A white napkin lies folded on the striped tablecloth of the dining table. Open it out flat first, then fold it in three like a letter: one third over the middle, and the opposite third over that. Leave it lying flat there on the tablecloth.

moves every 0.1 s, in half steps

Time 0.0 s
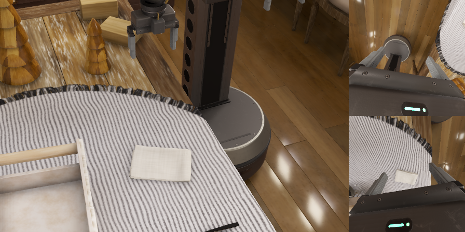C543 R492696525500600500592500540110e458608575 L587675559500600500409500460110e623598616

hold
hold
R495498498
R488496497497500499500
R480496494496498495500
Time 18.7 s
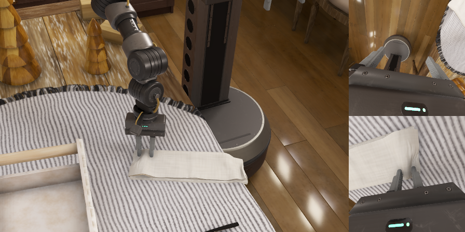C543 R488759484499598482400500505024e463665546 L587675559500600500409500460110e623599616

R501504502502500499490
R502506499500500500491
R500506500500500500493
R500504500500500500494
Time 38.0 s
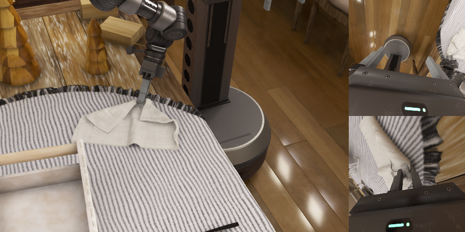C543 R483754539475583450513554583021e461659548 L587675559500600500408500460110e623599616

R503496525514500498500
R503490525516502497511e483480515
R504476518516506497500e478458519
R502458508520514495500e466446531
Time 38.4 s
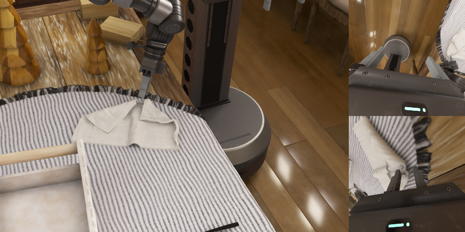C543 R483751544476588459515545588032e456655551 L587675559500600500409500460110e623599616

R500444500529524491500e450448550
R501440488536534487500
R509448463540536486500
R516462435538534487500
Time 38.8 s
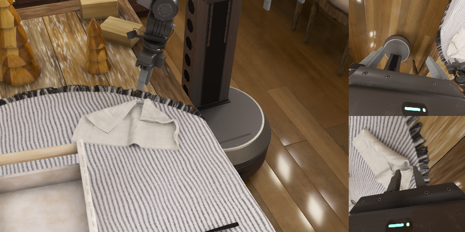C543 R483741542477595481534526591032e448646560 L587675559500600500408500460110e624598615

R520476415532530487500
R520486411526524490500
R514492427519518493500e555484466
R509496449512510497500
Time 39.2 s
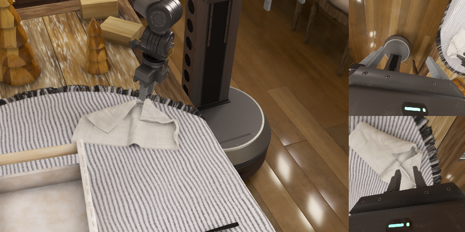C543 R487737526484599507552503585032e456642554 L587675559500600500409500460110e624598616

R503498474504506498500
hold
hold
hold
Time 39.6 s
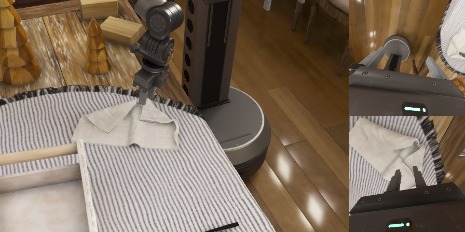C543 R487737521486598510555499583032e459642553 L587675559500600500408500460110e623599616

hold
R499514498499488498496
R496532497497474495500
R491562495496462491500e469550506
